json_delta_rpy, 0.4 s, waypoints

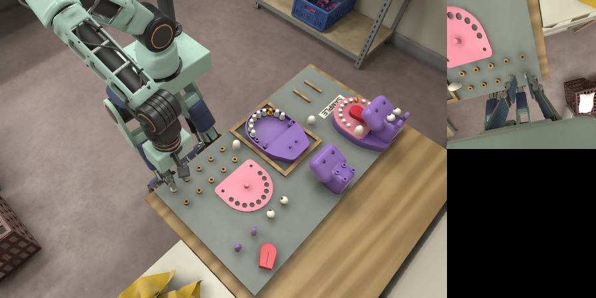R 371 -219 79, 0 1 -100, 0 -100 -1, 26. Base. Camera 741 -418 865, -38 38 -85, 70 71 0

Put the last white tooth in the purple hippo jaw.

{"arm": {"position": {"x": -1.6, "y": -15.2, "z": -6.6}, "rotation": {"roll": -0.4, "pitch": 0.0, "yaw": 0.0}}, "base": {"forward": -0.1, "left": -0.1, "turn_left": 0.0}}
